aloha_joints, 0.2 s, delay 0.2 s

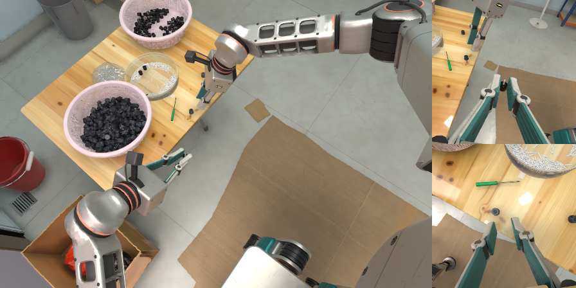R joints 52 54 -69 81 -122 58 -33, 615 -399 604, 27 23 -93, 64 -76 0, 28. L joints 31 -3 -41 82 -144 76 104, 501 -186 711, 0 -84 -55, -100 0 0, 13. Torso joints 223. Camera 275 -33 1383, 24 -32 -92, -79 -61 0
[0.546, -0.050, -0.707, 1.429, -2.510, 1.328, 1.822, 0.09, 0.911, 0.951, -1.205, 1.414, -2.127, 1.013, -0.577, 0.20, 0.223]

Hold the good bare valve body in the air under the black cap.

[0.546, -0.050, -0.708, 1.429, -2.511, 1.328, 1.824, 0.00, 0.876, 0.985, -1.097, 1.167, -1.798, 0.951, -1.003, 0.20, 0.223]
